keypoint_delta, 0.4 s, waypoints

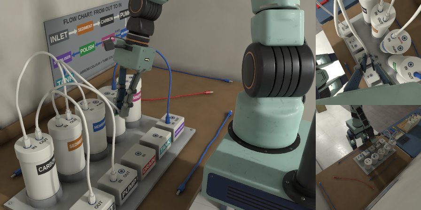R -97 429 768, -24 94 -24, -75 -2 66, 14. Base. Camera 626, 0 48 88, 100 -1 0

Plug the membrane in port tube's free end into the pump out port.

R508567497477454432491454404
